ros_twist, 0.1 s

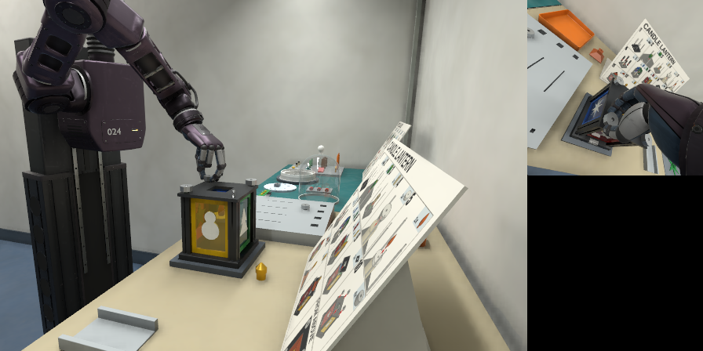R 412 0 135, -1 -6 -100, 100 4 -1, 18, tips 12 24 104, 20 54 105, 5 54 105, -8 34 48, -18 34 44. Base. Camera 900 -563 287, -51 84 -20, 85 52 2

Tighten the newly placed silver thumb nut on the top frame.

twist: {linear: {x: 0.000, y: 0.001, z: 0.005}, angular: {x: 0.01, y: -0.16, z: -2.03}}
gripper: {position: 0.003}
thumb: {thumb_x: 0.000, thumb_y: 0.000, thumb_z: 0.000}
index: {index_x: 0.000, index_y: 0.000, index_z: 0.000}
middle: {middle_x: 0.000, middle_y: 0.000, middle_z: 0.000}
ring: {ring_x: 0.000, ring_y: 0.000, ring_z: 0.000}
little: {little_x: 0.000, little_y: 0.000, little_z: 0.000}
cmd_vel: {linear: {x: 0.000, y: 0.000}, angular: {z: 0.00}}
